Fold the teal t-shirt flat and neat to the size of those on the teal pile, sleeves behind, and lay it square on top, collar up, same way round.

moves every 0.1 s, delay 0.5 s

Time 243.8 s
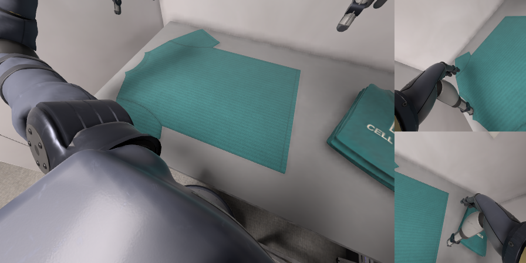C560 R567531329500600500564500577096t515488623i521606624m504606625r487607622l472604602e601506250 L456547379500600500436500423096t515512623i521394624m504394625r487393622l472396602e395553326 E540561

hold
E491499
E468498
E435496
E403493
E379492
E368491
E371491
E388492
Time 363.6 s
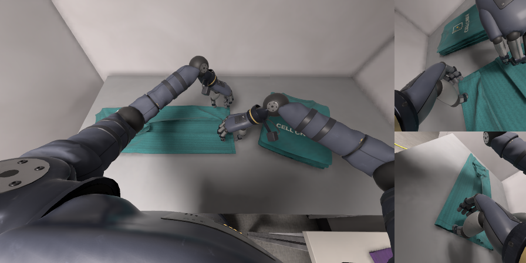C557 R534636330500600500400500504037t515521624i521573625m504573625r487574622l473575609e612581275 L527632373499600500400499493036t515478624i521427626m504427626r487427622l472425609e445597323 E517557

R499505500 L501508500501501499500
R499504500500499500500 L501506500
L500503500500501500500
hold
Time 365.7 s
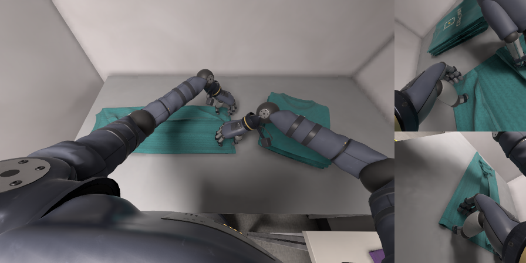C556 R533646330500600500400500500038t515520624i521573625m504573625r487574622l473575609e609585276 L533646374500600501400500500037t515480624i521427625m504428625r487426622l472425609e453599322 E517557

Rt501501501
hold
Lm499499501
Rt501501500i499501501m499501501
Lt501499501
Lm500498501
Rt501503500i500499500m500498500r500498500l500498500 Lt501496500i500502500m500500501r500506500l500506500
R499504500i500498499 L497503500t501488497i500507499m500504499r500507500l500507500
Rt501506499i500495499r500493500l500493500 L496504500t502479495i500512498m500506499
R498503500t501514497i500491498m500497499r500493500 L496504501t502476493i499513497m500508498r500503500l501503500
Rt502525493i500486497m500494498l500495500 L496502501t503475491i499514496m500508498r500503500l501503500
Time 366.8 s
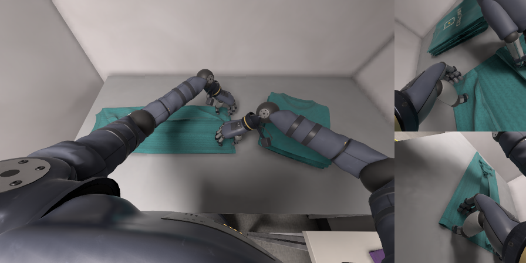C556 R533646330500600500400500500038t515520625i521573626m504573626r487574622l473575609e609585276 L533646374500600501400500500037t515480625i521427625m504427625r487426622l472425609e453599321 E517557

R498503500t503534487i500482495m501491497l500497500 L496502500t502485494m500507499r500504500l500504500
R498503500t503530486i500483494m501490497r500497500l500497500 L496502500t501492497m500505499r500504500l500504500
R498502500t502518492i500487496m500492498r500496500l500496500 L496502500t501495498i500507498m500503500r500504500l500504500
R498502500m500493499r500496500l500496500 L496502500t501493498i500509498m500503500r500504500l500503500
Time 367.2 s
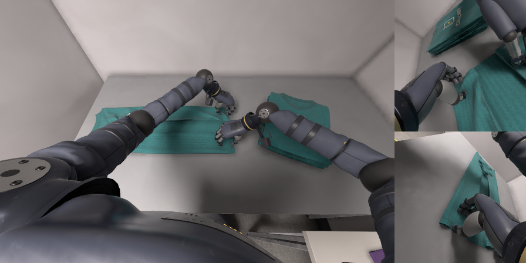C557 R532646330500600500400500500033t515522625i521570625m504571625r487569622l472571610e609585276 L532647374500600501400500500017t516466622i521435624m504432624r487433622l472431609e452599321 E517557

R497503500t502515494r500497500l500496500 L496503501l500503500
Rt502518491i499484494m500493498r500497500l500496500 L495503501t502487495i500512497m501505499r500503500l500503500
R498503500t501516493i498485495m500493498r500497500l500496500 L495504501i500512496m501506498r500503500
R498503500t502519491i498483494m500492498r500497500 L495504500t502481490i500516494m501508497l500502500
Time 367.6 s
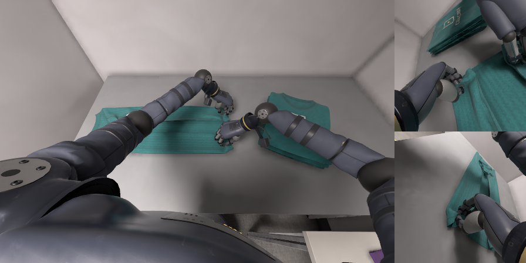C557 R532647330500600500400500500001t517545618i521559623m504564623r487565622l472567610e608586276 L531647374500600500400500500001t517455619i520440623m504438623r487437622l472435610e451600321 E517557

R497504500 L495504500t502482491i499516494m500508498r500502500l500502500
R497504500t503523488i499480492m501491497r500498500l500498500 L495504501t502478488i499518493m500509497
R498504500t503525487m501491497r500498500 L495505501t503477487i499519493r500502500
R498504500t504525486i500479491m501491496 L495505501t503476486i499521492m500510496l500502500
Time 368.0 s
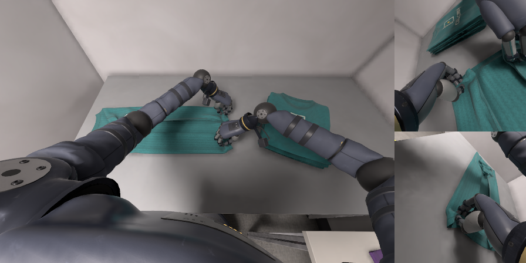C557 R531647330500600500400500500000t517545619i522559624m504562624r487559622l472561610e608586277 L529647374500600500400500500000t517454620i521440624m504440624r487441622l472439610e450600321 E517557

R498504501t505526486i502478491m500491496r500498500l500498500 L495505501r500502500
R498504501m500490496 L495505500t502475486l500502500
L496505501i498522491m501510496r500502500
Rt505526485r500498500 Lt503474485l500501500
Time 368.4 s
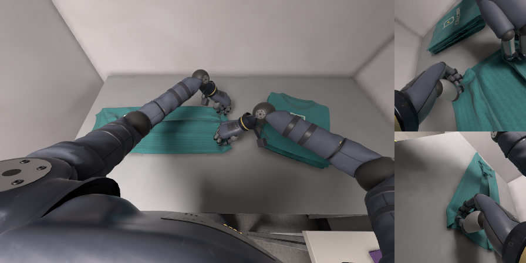C556 R529646330500600500400500500000t516545620i518559625m504560624r487557622l472558610e607586277 L528647374500600500400500500000t517454620i521440625m504441624r487443622l472442609e449600321 E517557

Ri504477490m501490496l501499500 Ll500501500
Lm501510496r500501499l500501500
L498504502i504522491
Rt506527485
